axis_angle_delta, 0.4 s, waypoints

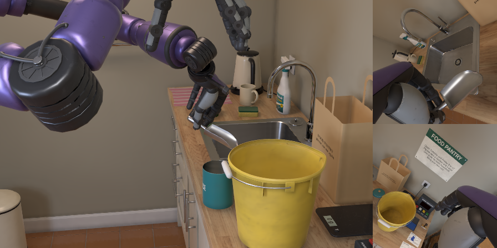R 713 -280 658, 0 0 -100, 100 0 0, 168, tips 26 -18 216, 37 182 218, 7 183 219, -22 184 213, -49 181 180. L 811 312 215, -32 20 -93, -67 -74 7, 11, tips 27 -62 217, 36 -100 219, 6 -99 219, -22 -95 212, -49 -99 191. Camera 551 -1501 945, 11 92 -37, 99 -12 -1

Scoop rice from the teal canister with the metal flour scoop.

right position: 0.0 0.0 0.0; rotation: 0.93 -0.07 0.36 0.1
left position: 1.4 -0.8 3.6; rotation: 0.40 0.30 -0.87 16.5; gripper: 0.0; thumb: -0.1 -3.2 -1.2; index: -0.1 1.8 -0.7; middle: 0.1 0.9 -0.5; ring: 0.1 0.4 -0.1
